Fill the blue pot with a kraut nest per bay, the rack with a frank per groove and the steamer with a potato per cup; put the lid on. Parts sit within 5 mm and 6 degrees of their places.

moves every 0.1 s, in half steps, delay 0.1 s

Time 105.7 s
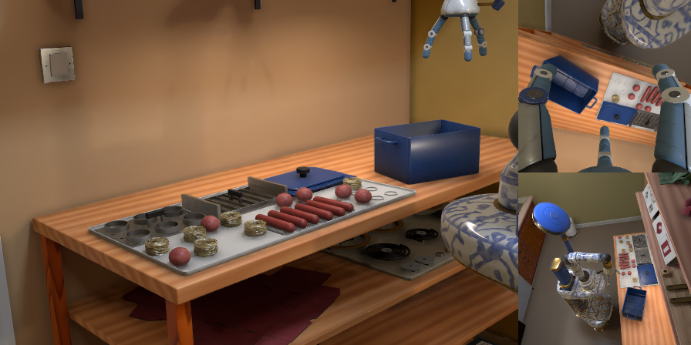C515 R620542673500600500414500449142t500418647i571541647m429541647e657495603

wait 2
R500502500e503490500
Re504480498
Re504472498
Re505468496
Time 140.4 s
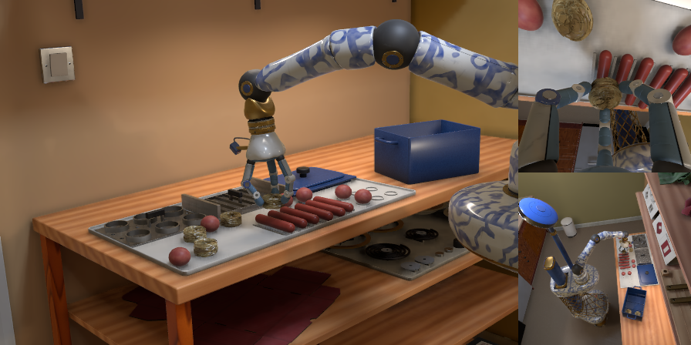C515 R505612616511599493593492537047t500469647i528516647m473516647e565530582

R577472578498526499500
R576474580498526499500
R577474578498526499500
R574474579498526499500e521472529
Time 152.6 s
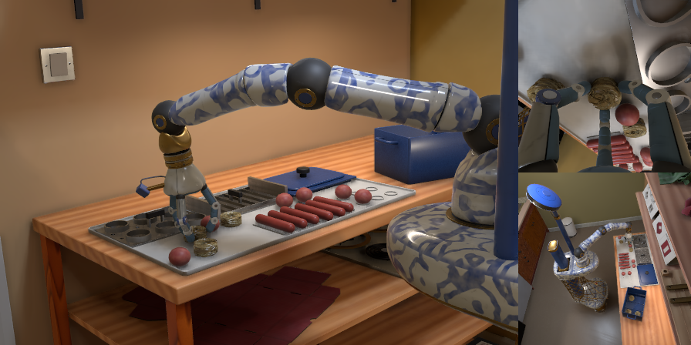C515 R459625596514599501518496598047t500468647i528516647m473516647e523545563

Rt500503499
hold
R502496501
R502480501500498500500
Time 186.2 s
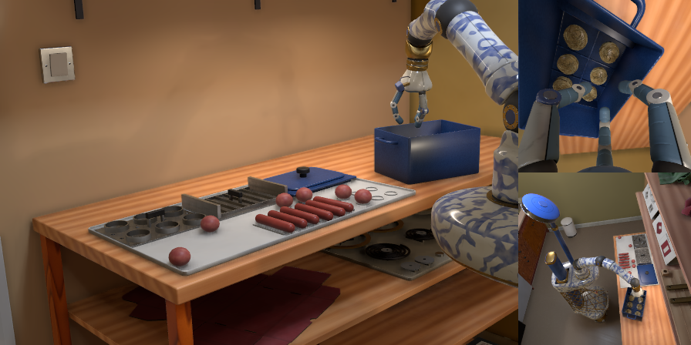C515 R602593733494599513466486593046t500470647i528516647m473516647e609520644

R401502457497536505500t500503499i495497498m505497498
R402502456495534504500t500502500i497498500m502498500
R399504456495536504500t500502499i497498499m502498499
R401506457497536505500t500501500m502499500
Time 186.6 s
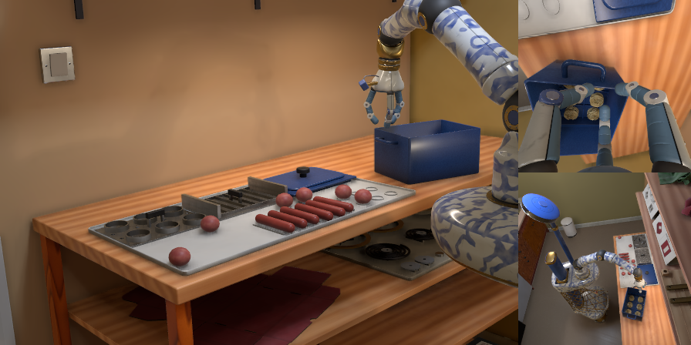C515 R582592724494599511492488599036t500474646i523513646m478513646e598517637

R403512457497536505500t500499500i500500501m500501500
R403516457497536505500t500501500i498499500m502499500
R405522458497534505500
R407528459497534505500
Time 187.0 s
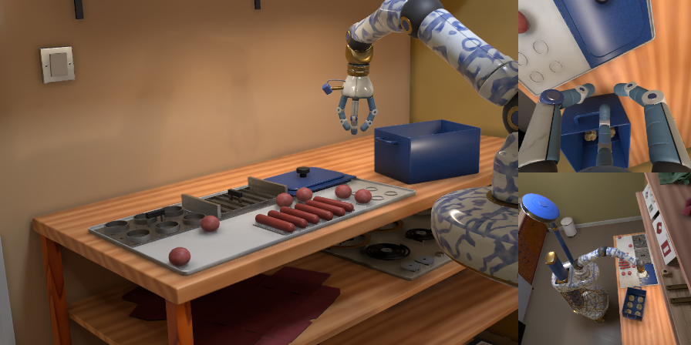C515 R559594714494599510520492598033t500475646i521512646m479512646e587519632

R407532459498534503500t500500501i502501501m498501501
R407536459496534502500t500499501i502501501
R407538459495532504500
R408538460497532505500
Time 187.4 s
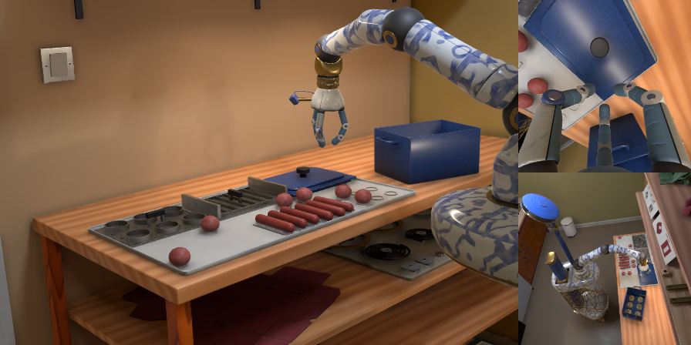C515 R536601704495600508548495588033t500475647i521512647m479512646e577526628

R412536462498532503500
R416534463498530503500
R437526471498524503500
R459516481498516503500
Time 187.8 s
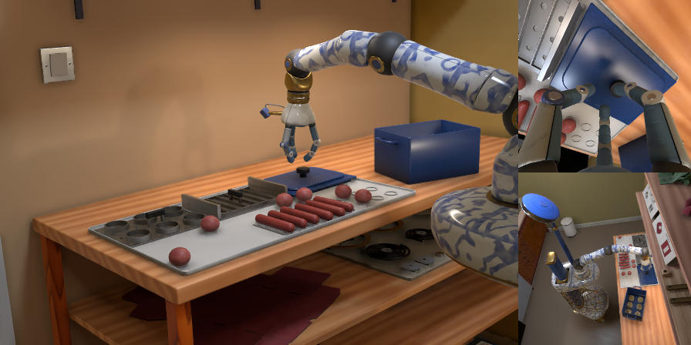C515 R516609695495600507567498574034t500475647i521512647m478512647e569539627

R481508492
R494502498
hold
hold
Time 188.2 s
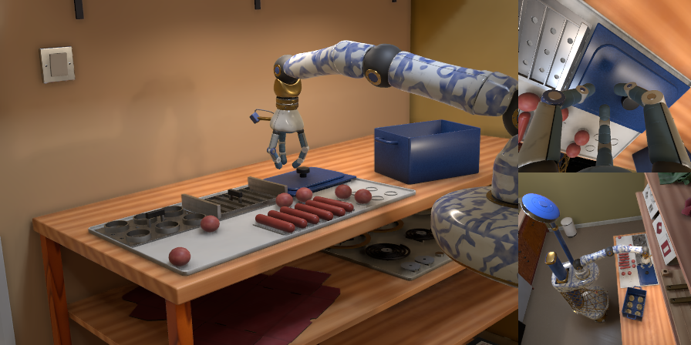C515 R511611693494600506573500569034t500475647i521512647m478512647e567544628

R502500501
B500506500
B500515500
B500526500
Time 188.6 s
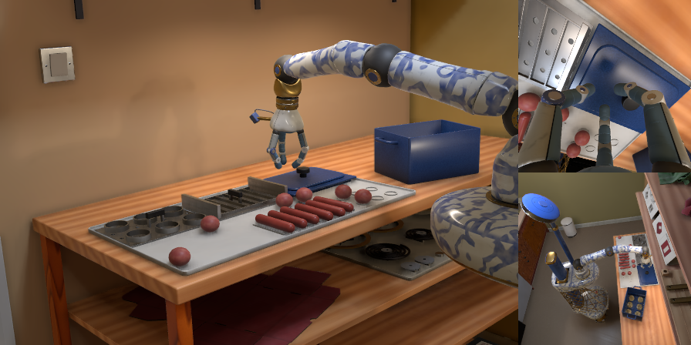C515 R510612692494600506573500569034t500475647i521512647m478512647e567544627

B500534500
B500541500
B499545500
B499548500
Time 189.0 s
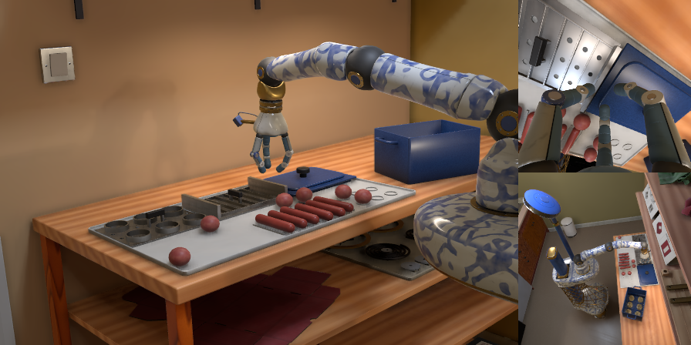C515 R498612681494600506572500569034t500475647i521512647m478512647e556544617

B500547500
B500543500
B500537500
B500530501
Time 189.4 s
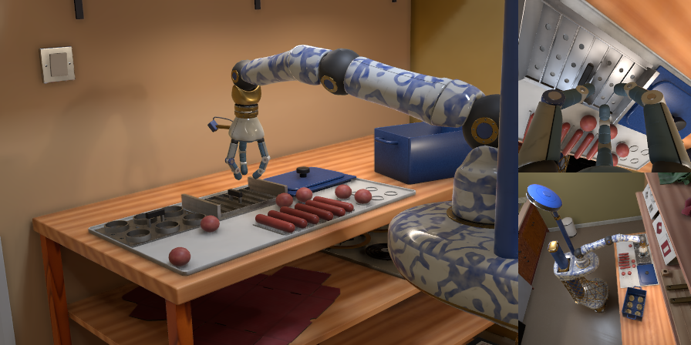C515 R483612667494600506572500569034t500475647i521512647m478512647e542544603

B500520501
B500510500
hold
hold
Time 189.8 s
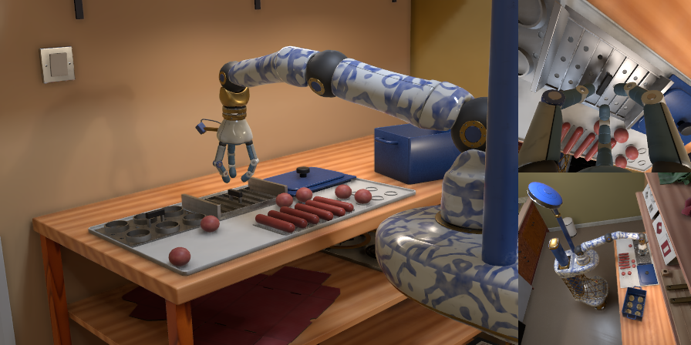C515 R478612662494600506572500569034t500475647i521512647m478512647e535544596

hold
hold
R503514502
R507530505
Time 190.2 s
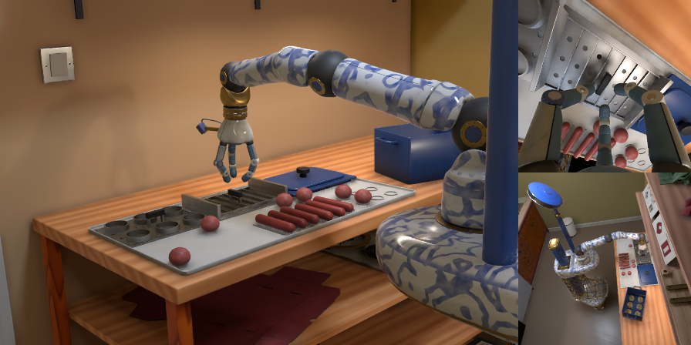C515 R478612662494600506572500569034t500475647i521512647m478512647e535544597

R505546503500502500500
R503552502t500503500i497498500m503499500
R502544501t500505500i495497500m504497500
R502528501t500505500m505497500
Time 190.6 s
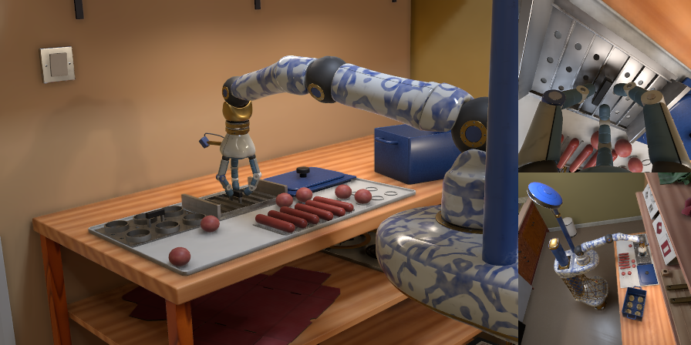C515 R479622663494600506573500568031t500477647i520511647m479512647e534547597

R500514500t500505500i495497500m505497500
Rt500501500i495497500
Ri495497500m503498501
Ri495497500m503498501
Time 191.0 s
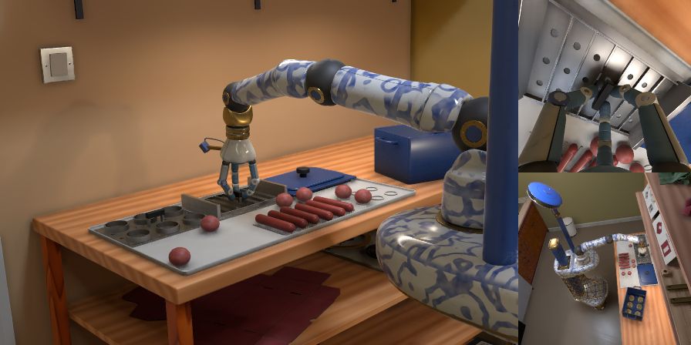C515 R479624662494600506573500568019t500481647i514508647m486509646e534548597

Rt500499500i495497499m503498500
Ri494497499m504498500
Ri499499499m503498500
Rm503498500
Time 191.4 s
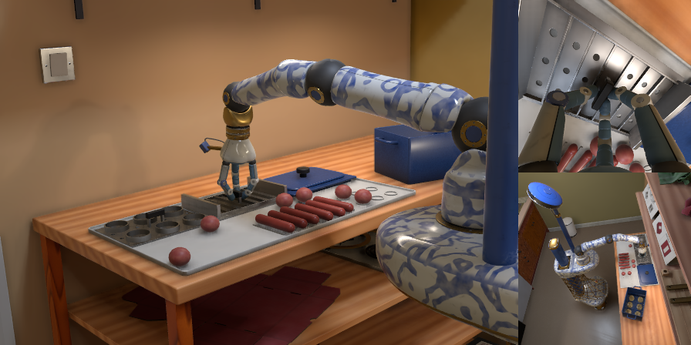C515 R479624663494600506573500568013t500480646i509506647m490506646e534548597

Rm503497500
Rm503497500
Rm504497500
Rm504497500
Rt500504499i496497498m504497498
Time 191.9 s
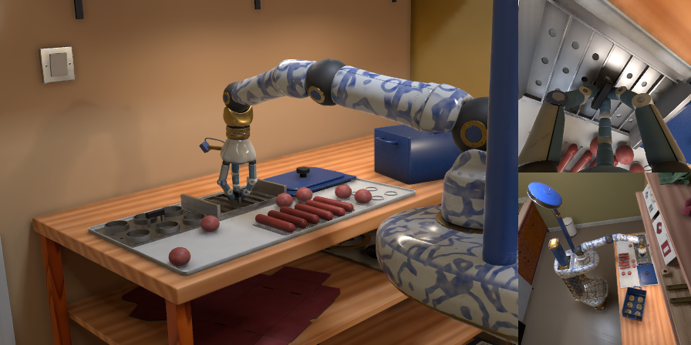C515 R479624663494600506573500568011t500480646i510506646m493505647e534548597

Rt500512495i486492491m513492490
R502504501t500519490i478487483m521487482
R502494501t500520489i477487481m522485480
R500482500i477487483
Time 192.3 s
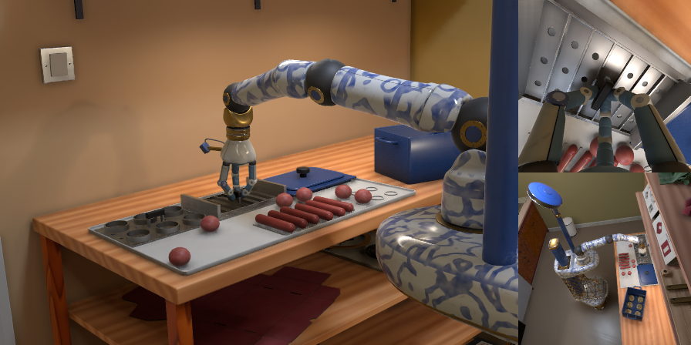C515 R479624663494600506573500568005t500481646i507504645m496504645e534548597

R500464500
R500452500m522486482
R500452500t500520490
R501466498
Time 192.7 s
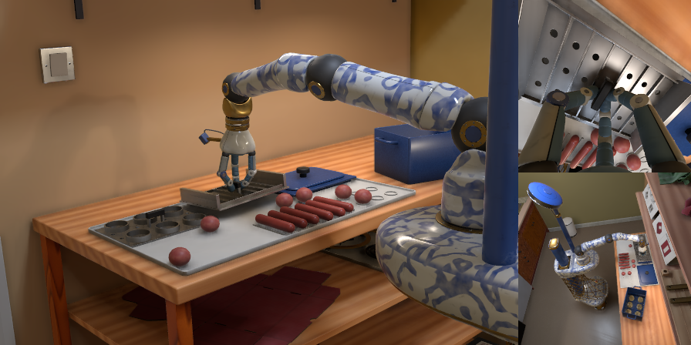C515 R479617663494600506573500568005t500482646i506503644m496503645e534546597

R500482500
R500492500
hold
hold
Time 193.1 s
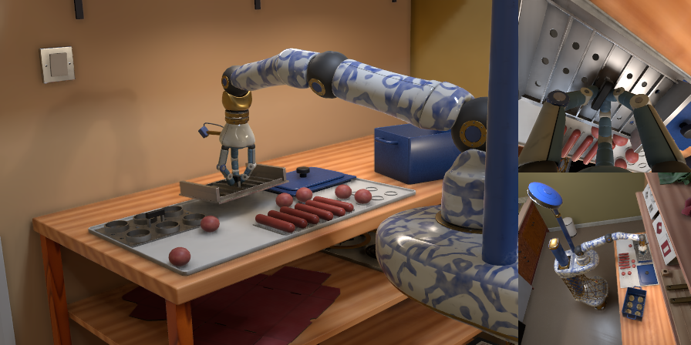C515 R479614663494600506573500568005t500482646i506504645m496503645e535544597

R510482500
R522468503502502501500
R550464506502506501500
R575468508502510501500
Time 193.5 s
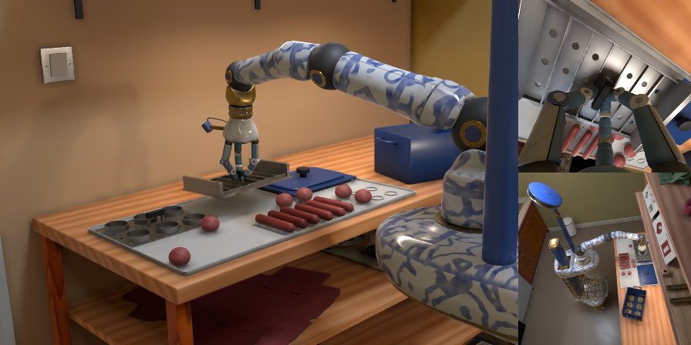C515 R483610663494600507574500568005t500482646i506504645m496503645e535540596

R592466511503512502500
R601464512503512502500
R601464512503512502500
R600466514502512501500
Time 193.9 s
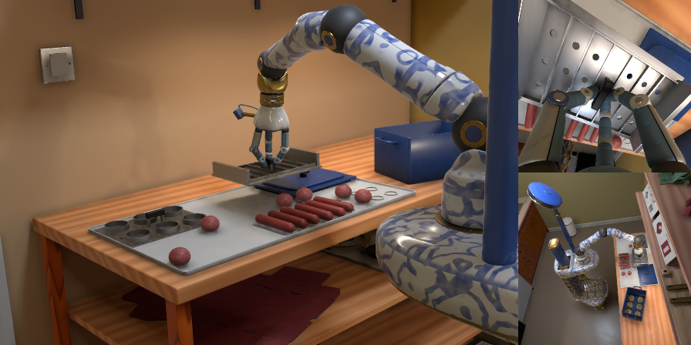C515 R503604666492599510579500561005t500482646i506504645m496503645e542522590

R598466513502512501500
R600466511502512501500
R601466512502512501500
R601466512502512501500e536464491
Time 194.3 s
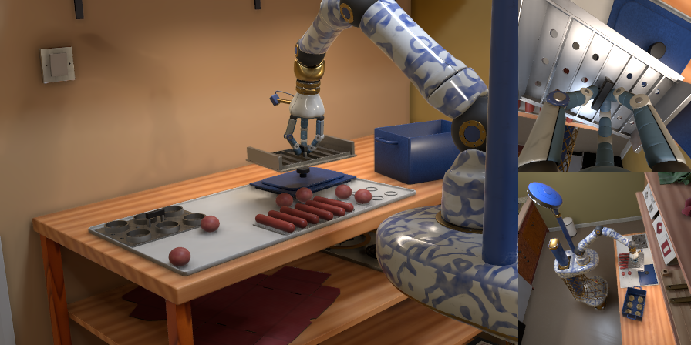C515 R525597668492599512585501553005t500482646i506504645m496503645e551510588

R598466513503512502500e536468491
R598466510503512502500
R597466512502512501500
R588468510502512501500
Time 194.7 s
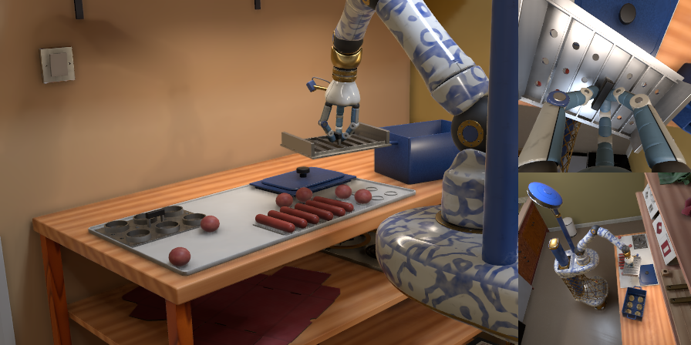C515 R547590671491598515589501546005t500482646i506504645m496503645e560502586

R568476508502510501500
R544484504
R520492502500502500500
hold
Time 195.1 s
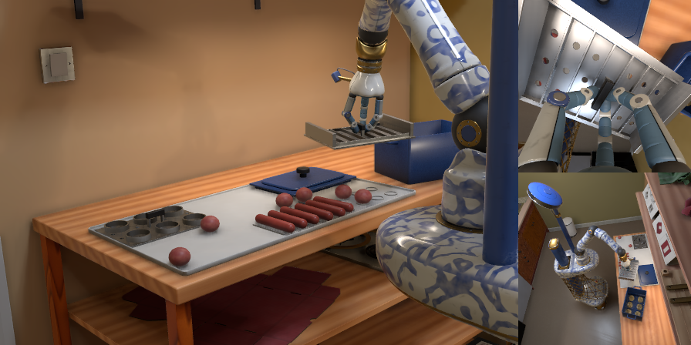C515 R560586673491598517591502540005t500482646i506504645m496504645e567498586

hold
hold
B500497500
B500490500
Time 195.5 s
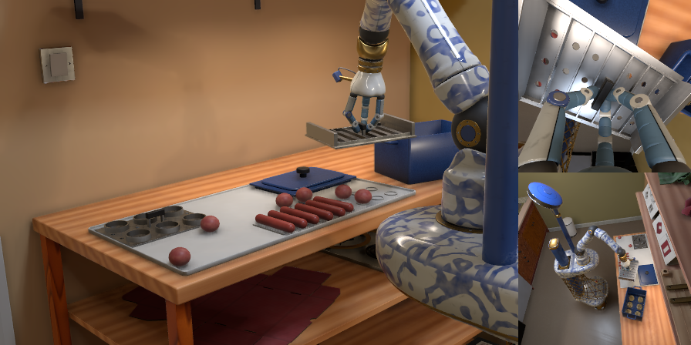C515 R560586673491598517592502540005t500482646i506504645m496503645e567498586

B500480500
B500470500
B500462500
B499456500
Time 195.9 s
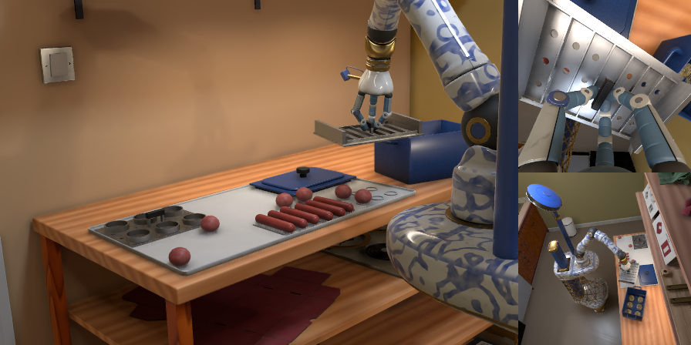C515 R567586680491598517592502540005t500482646i506504645m496503645e573498592

B499452500
B500450500
B500450500
B500454501
